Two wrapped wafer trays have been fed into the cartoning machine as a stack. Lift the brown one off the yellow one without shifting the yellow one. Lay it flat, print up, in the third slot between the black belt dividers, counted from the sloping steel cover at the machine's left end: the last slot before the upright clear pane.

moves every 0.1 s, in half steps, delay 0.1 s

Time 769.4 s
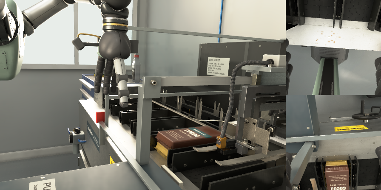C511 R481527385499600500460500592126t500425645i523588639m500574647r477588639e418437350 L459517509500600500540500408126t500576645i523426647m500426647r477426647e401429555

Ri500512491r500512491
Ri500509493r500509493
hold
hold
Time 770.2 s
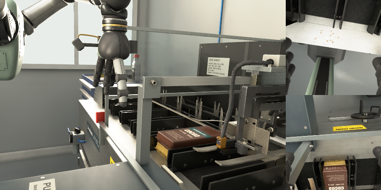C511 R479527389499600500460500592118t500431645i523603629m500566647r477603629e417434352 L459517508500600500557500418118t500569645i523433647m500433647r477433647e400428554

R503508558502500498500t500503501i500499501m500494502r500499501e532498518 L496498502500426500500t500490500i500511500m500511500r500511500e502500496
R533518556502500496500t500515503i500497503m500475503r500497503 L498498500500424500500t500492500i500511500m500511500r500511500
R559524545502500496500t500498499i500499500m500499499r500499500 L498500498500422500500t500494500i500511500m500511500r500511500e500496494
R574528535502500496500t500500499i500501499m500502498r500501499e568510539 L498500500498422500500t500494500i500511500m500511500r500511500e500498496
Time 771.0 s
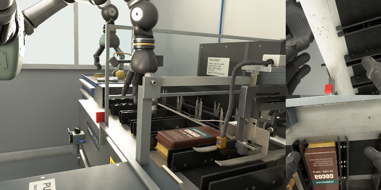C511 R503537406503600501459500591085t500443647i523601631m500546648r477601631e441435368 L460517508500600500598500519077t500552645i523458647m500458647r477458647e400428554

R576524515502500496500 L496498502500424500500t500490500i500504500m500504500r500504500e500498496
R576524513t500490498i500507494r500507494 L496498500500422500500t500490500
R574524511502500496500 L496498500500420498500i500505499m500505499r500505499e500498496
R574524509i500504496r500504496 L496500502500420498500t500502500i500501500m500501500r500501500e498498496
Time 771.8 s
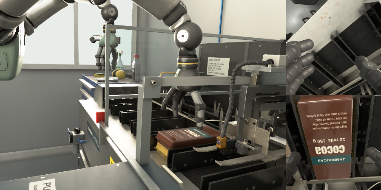C511 R533548410506600503459500591102t500439645i523602629m500559646r477602629e459444388 L460517508500600500529500596062t500542645i523462647m500462647r477462647e400428554

R514502500 L496498502500476500500
hold
R498498502500500498500
hold
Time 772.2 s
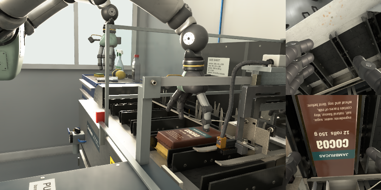C511 R536549410506600503459500591102t500439645i523603629m500559646r477603629e460446390 L459517508500600500519500598061t500540645i523462647m500462647r477462647e400428555

hold
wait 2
R494496500 L494498502
R492494500
hold
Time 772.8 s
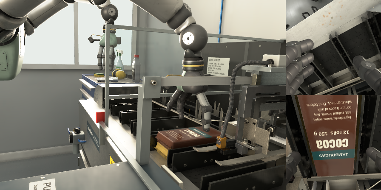C511 R535548410507600503459500591102t500439645i523603629m500559646r477603629e460445389 L459517509500600500519500598061t500540645i523462647m500462647r477462647e400428555

hold
hold
R500510500t500502500m500499500
R502522500t500503500m500498500
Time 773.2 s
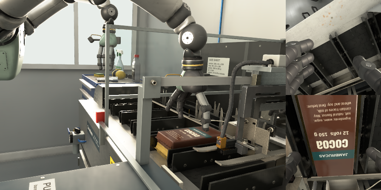C511 R535549410507600503459500591102t500439645i523603629m500559646r477603629e460446389 L459517509500600500519500598061t500540645i523462647m500462647r477462647e400428555

R500532500t500505501i500499501m500494501r500499501
R500534502t500501500i500500501m500498500r500500501
R498530502t500502501i500499501m500495501r500499501 L496498500
R496522500t500499500i500501500m500499500r500501500
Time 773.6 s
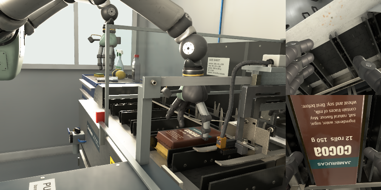C511 R536557410506600503459500591095t500442645i523602629m500554647r477602629e462450390 L459517508500600500519500598061t500540645i523462647m500462647r477462647e400428555

R496512500t500503500m500496500
R498504502t500504499m500496499
R498504502
R498504500t500504499m500495500
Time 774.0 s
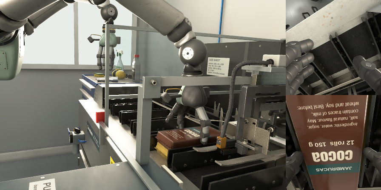C511 R536558410506600503459500591090t500445645i523602630m500553646r477602630e463451390 L459517508500600500519500598061t500540645i523462647m500462647r477462647e400428555

Rt500498500i500501499m500493501r500501499
hold
R496500500m500493501
hold
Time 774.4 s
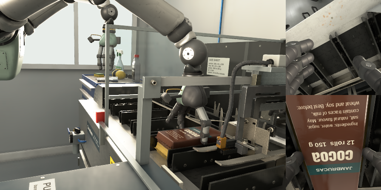C511 R536558411506600504459499591090t500443645i523601631m500550646r477601631e463451390 L459517508500600500519500598061t500540645i523462647m500462647r477462647e400428555

Rm500494500
hold
Rt500503500m500498500
Rt500507501i500501499m500494501r500501499
R496496500t500510500i500497502m500489500r500497502
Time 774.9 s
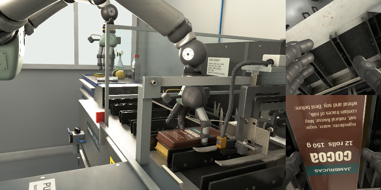C511 R536559410506600503459500591086t500444645i523601631m500548646r477601631e463451390 L459517508500600500519500598061t500540645i523462647m500462647r477462647e400428555

R496490500t500510501i500494505m500487500r500494505 L494502494496498498500
R496482500500500498500t500510500i500493506m500486499r500493506 L490504486490498498500
R494472500i500495504r500495504 L484510476484496498500
R492466500i500496503r500496503 L480514466480496498500
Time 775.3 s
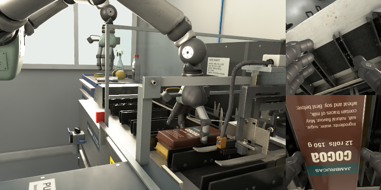C511 R536556410507600503459500591083t500446645i523593637m500546646r477593637e462449389 L458518505501600494517506598061t500540645i523462647m500462647r477462647e400430559

R490464500t500509500i500496502r500496502 L477518454474494498500
R486460496 L475522446468492498500
R474462492500502500500 L475526442464492498500
R462466490i500494503r500494503 L475528438462492496500e503562554
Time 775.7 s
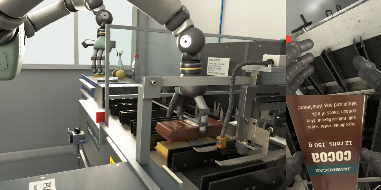C511 R533549409507600503460500591082t500447645i523589640m500546646r477589640e458444386 L453523493503596472512528595061t500540645i523462647m500462647r477462647e400441570

R452472491500504500500 L475528436464490496500
R442476489500506500500i500493504r500493504 L475526434462490496500
R434482487500506500500i500494503r500494503 L479526434462492496500
R430488489500508500500 L481528436462492496500
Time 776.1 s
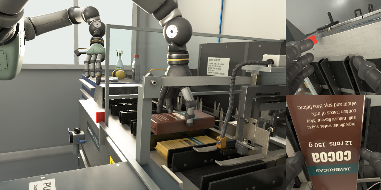C511 R521544406508600503463500593082t500447645i523582643m500546646r477582643e451440376 L449529478508585447507552585061t500540645i523462647m500462647r477462647e401455579

R428492489500510502500 L481528434462490498500
R426496489500512502500i500497501r500497501 L483528434462490498500
R426496491500514500500 L483528434462490496500
R424496493500516500500 L483528434462490496500e504590508
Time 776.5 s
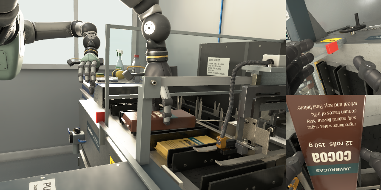C511 R504543404508600502473500596081t500447645i523578645m500546646r477578645e442440365 L446535461515564424501576565061t500540645i523462647m500462647r477462647e403474584

R422494493500516500500 L485528436462490496500
R424496493500518502500 L487528440462490496500
R424498495500520502500 L487528438462490496500
R426496497500522500500 L491526438462490494500
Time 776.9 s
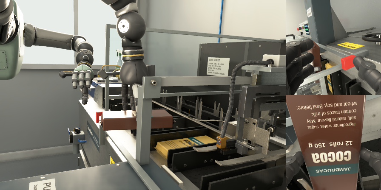C511 R490543402508600501485500599081t500447645i523577645m500546646r477577645e433443355 L444540449521544413499589545061t500540645i523462647m500462647r477462647e403496583

R428496497500522500500 L497526434462490496500
R432496499500522502500 L503524432462492496500e495606456
R440498499500520502500e474504484 L507520430464492496500e497598446
R448498499500516500500e474484496 L511518434468492496500e495588442
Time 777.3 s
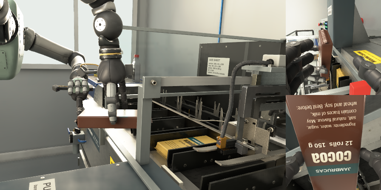C511 R477543402508600500501500600081t500447645i523577645m500546646r477577645e426447348 L445545434528518406499598519061t500540645i523462647m500462647r477462647e401518574

R456496501500514500500e478482498 L511514442474492496500
R466496502500512502500 L509510452478494498500
R476498500500508502500 L508506466484496498500
R482498500500504500500 L506504478490496498500
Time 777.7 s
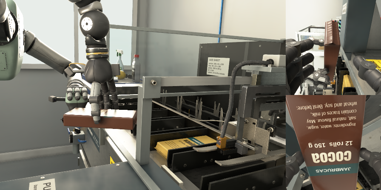C511 R469543401508600499510500600081t500447645i523577645m500546646r477577645e422445347 L448547423532502405500600502061t500540645i523462647m500462647r477462647e400532563

R490496502500502500500 L502500492
L496498498498500500500
hold
hold
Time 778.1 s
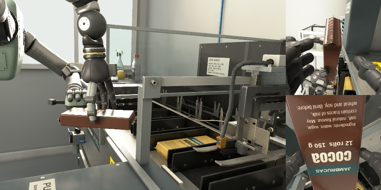C511 R468543402508600499511500599081t500447645i523577645m500546646r477577645e421445347 L448547422533500405500600500061t500540645i523462647m500462647r477462647e400533561

R498498500 L502498490t500498500i500502500m500502500r500502500
L504498478498500500500t500495500i500505500m500505500r500505500
L508496466
L511496458498500498500t500495500i500505500m500505500r500505500
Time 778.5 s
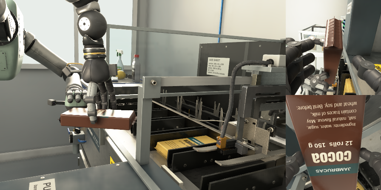C511 R469543402508600499511500599081t500447645i523577645m500546646r477577645e421445347 L450547417532499405500600499055t500537645i523465647m500465647r477465647e401535557

L513496450498500498500t500495500i500505500m500505500r500505500e519504448
L513498446t500498500i500501500m500501500r500501500e521502446
L513496450t500494498i500503499m500503499r500503499e519500448
L513496456t500497500i500502500m500502500r500502500
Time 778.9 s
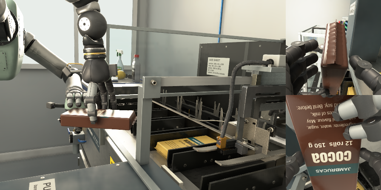C511 R469543401508600499511500599081t500447645i523577645m500546646r477577645e421445347 L453547406532498405501600498047t500534645i523469647m500469647r477469647e405535546

L510496466t500496500i500502500m500502500r500502500
L506498476t500500501
L502498490
Lt500501500
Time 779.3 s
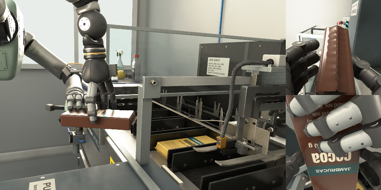C511 R469543401508600499511500599081t500447645i523577645m500546646r477577645e421445347 L456546400532498405501600498043t500531645i523470647m500470647r477470647e407536540

hold
L496498500t500496500i500504500m500504500r500504500
Lt500494500i500505500m500505500r500505500
Li500505500m500505500r500505500
Lt500494500i500505500m500505500r500505500
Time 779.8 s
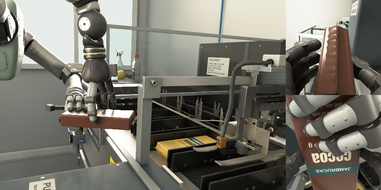C511 R469543401508600499511500599081t500447645i523577645m500546646r477577645e421445347 L455546400532498405501600498034t500527645i523475647m500475647r477475647e407536540

Lt500494500i500505500m500505500r500505500
Lt500494500i500505500m500505500r500505500
Lt500498500i500501500m500501500r500501500
Lt500495498i500502499m500502499r500502499
Lt500492497i500503499m500503499r500503499
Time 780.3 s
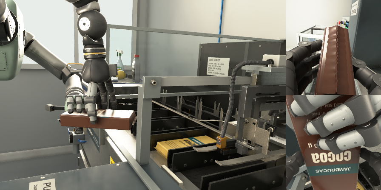C511 R469543402508600499511500599082t500447645i523577645m500546646r477577645e421445347 L455546400532498405501600498030t500525646i523477647m500477647r477477647e407536540

Lt500491497i500504499m500504499r500504499
Lt500491497i500505499m500505499r500505499
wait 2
Rt500504500m500494500
Rt500501500m500499500
Rt500499500m500500501
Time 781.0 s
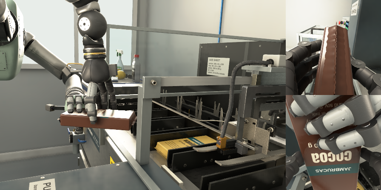C511 R469543402508600499511500599085t500445645i523577645m500548646r477577645e421445347 L455546400532498405501600498028t500524645i523478647m500478647r477478647e407536540

Rm500499500
Rt500499500m500499500
Rm500500499
Rt500495501i500502499m500504500r500502499
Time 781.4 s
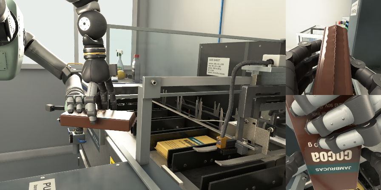C511 R469543402508600499511500599088t500444645i523577645m500549646r477577645e421445347 L455547400532498405501600498028t500524645i523478647m500478647r477478647e407536540

Rt500489501i500512494m500510500r500512494
Rt500488500i500517491m500513500r500517491
Rt500493500m500508500
Ri500513491r500513491
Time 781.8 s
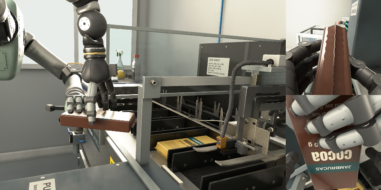C511 R469543402508600499511500599110t500433645i523593637m500561646r477593637e421445347 L455547400532498405501600498028t500524645i523478647m500478647r477479647e407536540

Rt500501500i500510492r500510492
Rt500502500
Rt500503500i500505496r500505496
hold
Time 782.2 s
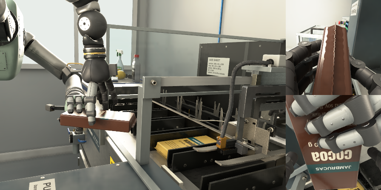C511 R469543402508600499511500599106t500437645i523603629m500561646r477603629e421445347 L455546400532498405501600498028t500524645i523478647m500478647r477479647e407536540

Rt500503499
hold
R496496502t500502500
hold
R498494500
R498490500
R496484500
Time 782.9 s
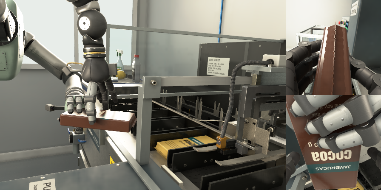C511 R469542401508600499511500599105t500438645i523603629m500561646r477603629e421444347 L455546400532498405501600498028t500524645i523478647m500478647r477479647e407536540

R496472500
R498458500
R498448498
R498442498e474466508
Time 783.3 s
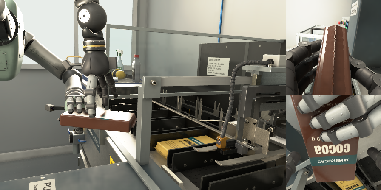C511 R469534401508600499511500599105t500438645i523603629m500561646r477603629e417441347 L455546400532498405501600498028t500524645i523478647m500478647r477479647e407536540

R498448498e472458514
R498462498e478462516
R498476498e486476512
R498490500e496490506
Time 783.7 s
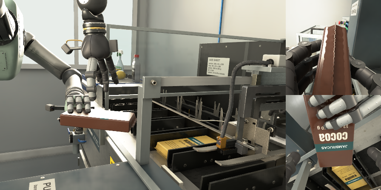C511 R469526401508600499511500599105t500438645i523603629m500561646r477603629e412433350 L455546400532498405501600498028t500524645i523478647m500478647r477479647e407536540

R498496500
hold
hold
L486496506500504498500
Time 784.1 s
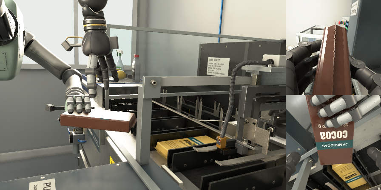C511 R469525400508600499511500599105t500438645i523603629m500561646r477603629e412433350 L455546400532498405500600498028t500524645i523478647m500478647r477479647e407536540

L474496514500508496500
L460496521500512496500
L450496527502516494500
L438494537502518492500e501480546
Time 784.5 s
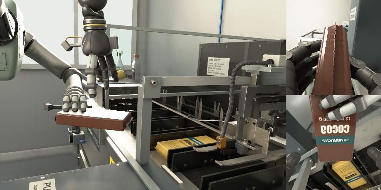C511 R469525400508600499511500599105t500438645i523603629m500561646r477603629e412433350 L449546403526498403502600498028t500524645i523478647m500478647r477479647e406534546

L429494549502520492500e495478558
L431494561500518496500e487480566
L435494573500514498500e479480572
L439496581500512498500e471480578
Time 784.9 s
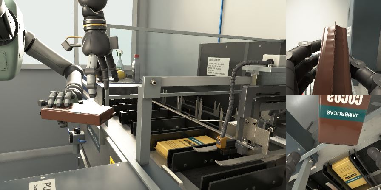C511 R469525400508600499511500599105t500438645i523603629m500561646r477603629e412433350 L435545414513498401506600499028t500524645i523478647m500478647r477479647e403530560

L443498585500510498500e463480578
L447498587e457478579
L451500589e449476579
L455502591e439480577
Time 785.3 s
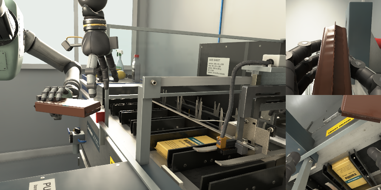C511 R469525400508600499511500599105t500438645i523603629m500561646r477603629e412433350 L422545435508499400507600499028t500524645i523478647m500478647r477479647e394525578

L459504593498494500500e429482575
L463512590498486498500e417488571
L467522586498478498500e407496561
L489542556500472500500e424518529
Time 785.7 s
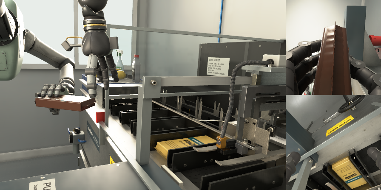C511 R469525401508600499511500599105t500438645i523603629m500561646r477603629e412433350 L415548455518498402507600499028t500524645i523478647m500478647r477479647e376523593

L510562524500468500500e450542497
L526574506500466500500e468558476
L536570498500468498500
L542552491500468498500
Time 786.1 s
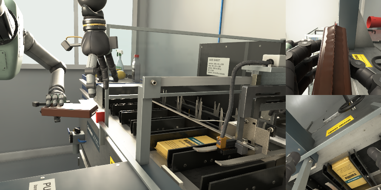C511 R469525400508600499511500599105t500438645i523603629m500561646r477603629e412433350 L420563458540498409507600501028t500524645i523478647m500478647r477479647e367533590

L546534485500468500500t500493498i500506498
L548518475500474500500
L548508467500478498500
L544502465500482498500
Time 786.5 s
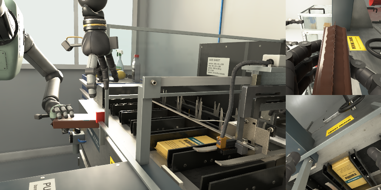C511 R469525400508600499511500599105t500438645i523603629m500561646r477603629e412433350 L431568453558498418507600502028t500524645i523478647m500479647r477479647e367544580

L540500467500484500500e519528454
L528498478500488500500e518518468
L516498486500492500500
L506498494
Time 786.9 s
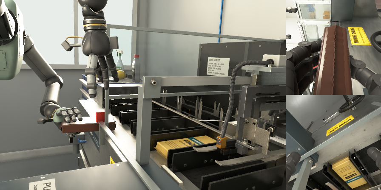C511 R469526400508600499511500599105t500438645i523603629m500561646r477603629e412433350 L438569448564498424506600502028t500524645i523478646m500479647r477479647e370549572

hold
hold
hold
L508498496502496498500
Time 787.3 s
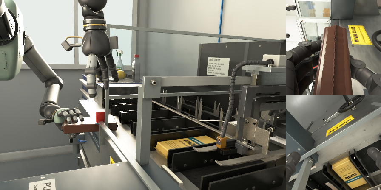C511 R469525400508600499511500599105t500438645i523603629m500561646r477603629e412433350 L439569447565498424506600502028t500524645i523478646m500479647r477479647e370549572

L520498492502494500500
L528498496502494500500
L534498504
L540498511
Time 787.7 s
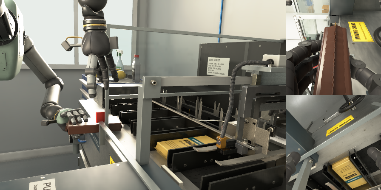C511 R469525400508600499511500599105t500438645i523603629m500561646r477603629e412433350 L445569447568499427506600504028t500524645i523478646m500479647r477479647e373550569

L542500515
L542500515
L538500514e522488500
L530502512e520488500
